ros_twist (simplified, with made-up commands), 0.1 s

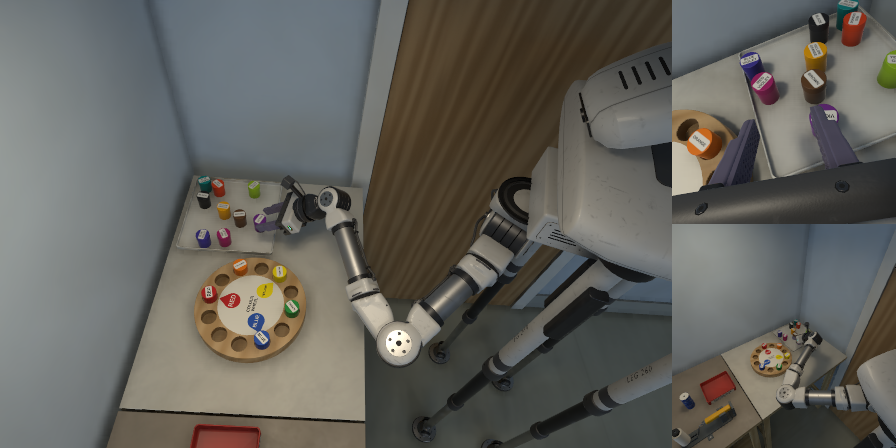R 823 64 114, 80 10 -59, 12 -99 -2, 49. Base. Camera 483 683 1029, 14 -59 -80, -94 -33 8

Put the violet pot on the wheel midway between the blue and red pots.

twist: {linear: {x: 0.088, y: -0.102, z: -0.057}, angular: {x: 0.00, y: 0.02, z: -0.17}}
gripper: {position: 0.049}
cmd_vel: {linear: {x: 0.000, y: 0.000}, angular: {z: 0.00}}
